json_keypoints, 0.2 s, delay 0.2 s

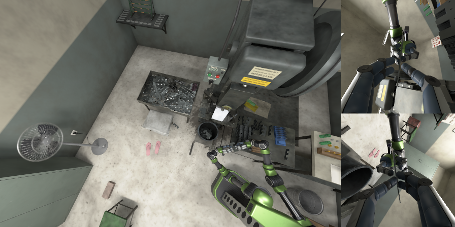R 378 472 841, -75 58 -32, -56 -30 77, 0, tips 0 -9 144, 12 4 146, -12 4 145. L 341 502 817, 61 -55 56, 74 16 -65, 13, tips 0 16 146, 12 -15 147, -12 -15 147. Base. Camera -38 898 2167, 21 27 -94, 61 -79 -9
{"right": {"points": [468.1, 403.1, 879.6, 383.5, 475.2, 833.2, 372.4, 469.3, 848.7], "thumb": [0.0, -8.8, 143.7], "index": [11.5, 3.6, 145.6], "middle": [-11.5, 4.2, 145.1]}, "left": {"points": [267.2, 568.3, 749.1, 353.3, 504.7, 805.9, 328.3, 499.2, 827.6], "thumb": [0.0, 15.7, 145.6], "index": [11.5, -14.8, 147.0], "middle": [-11.5, -15.1, 146.6]}, "base": [0.0, 0.0, 0.000]}

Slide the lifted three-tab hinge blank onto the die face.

{"right": {"points": [468.3, 403.1, 879.6, 383.7, 475.2, 833.3, 372.5, 469.3, 848.8], "thumb": [0.0, 12.5, 132.5], "index": [11.5, -19.2, 131.7], "middle": [-11.5, -16.6, 133.2]}, "left": {"points": [275.5, 563.7, 753.2, 356.7, 499.1, 814.3, 341.8, 495.8, 827.3], "thumb": [0.0, 8.2, 145.6], "index": [11.5, -5.9, 147.0], "middle": [-11.5, -7.7, 146.6]}, "base": [-0.1, 0.0, 0.000]}
